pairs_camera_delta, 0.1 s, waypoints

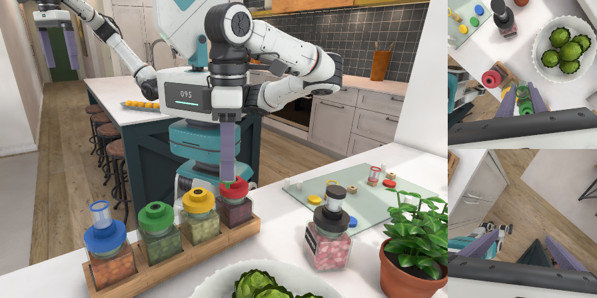R -556 -291 925, 0 92 39, -87 -19 46, 128. L 8 39 529, 0 92 39, -5 39 -92, 32. Base. Camera 500, 0 -92 -39

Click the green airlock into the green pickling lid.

R: position x=+0 y=+0 z=+0 rotation rx=+0.2 ry=+0.0 rz=+0.1 | L: position x=+0 y=+0 z=+0 rotation rx=-0.2 ry=+0.4 rz=+0.2 grip=-10 | base forward=+0 left=+0 turn_left=-6.5
